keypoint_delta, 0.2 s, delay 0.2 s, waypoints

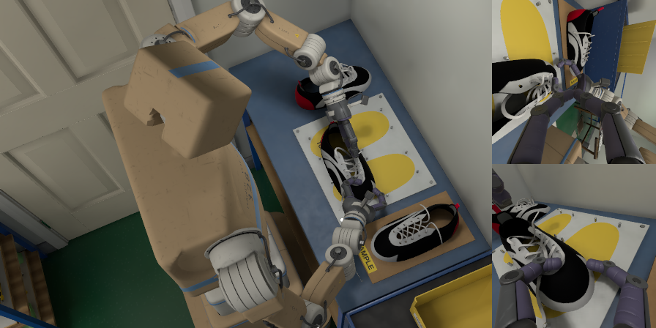R 150 1615 655, 32 45 84, 85 25 -46, 34, tips 0 -25 130, 0 25 131. L 111 1512 710, 30 53 -79, 19 -85 -50, 0, tips 0 7 146, 0 -6 147. Base. Camera 1660, -11 90 41, 99 12 0

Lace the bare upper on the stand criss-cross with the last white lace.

R499503501496500501504501497t500498502i500500500 L488487485514536530512546555t500511500i500489500 B501500500
